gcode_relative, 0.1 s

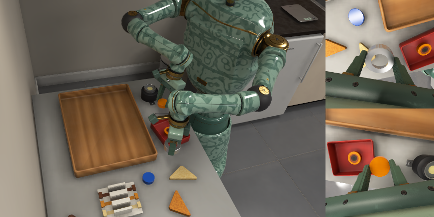R 470 24 965, 26 -3 -97, -10 -99 0, 42. L 625 207 977, 1 0 -100, -83 -56 0, 58. Base. Camera 1277 615 1891, -58 -42 -70, -67 73 12

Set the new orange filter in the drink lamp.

T1 G91 G1 X0.0 Y0.0 Z0.0 A0.0 B0.0 C0.0 S38.8
T2 G91 G1 X0.0 Y0.0 Z0.0 A0.0 B0.0 C0.0 S34.9
M100 (base) -7.7 4.7 -3.2
